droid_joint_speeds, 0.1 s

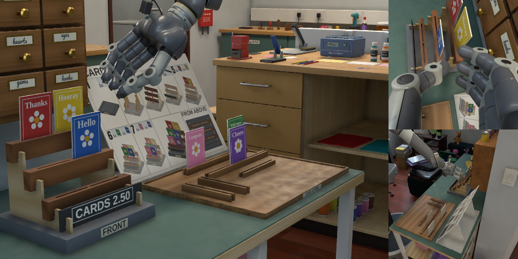R joints 22 27 18 108 53 37 -45, 709 70 257, 50 51 -69, 84 -49 24, 12, tips 0 -18 176, 30 16 178, 0 17 179, -30 16 179. Torso joints 761. Base. Camera 173 1230 448, 30 -93 -22, -95 -31 0

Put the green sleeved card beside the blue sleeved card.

[0.31, 0.09, -0.17, -0.05, -0.46, 0.50, -0.23, 0.92, 0.000, 0.000, 0.000, 0.000, 0.000, 0.000, 0.000, 0.000, 0.000, 0.000, 0.000, 0.000, 0.000, 0.000, 0.000, 0.00]
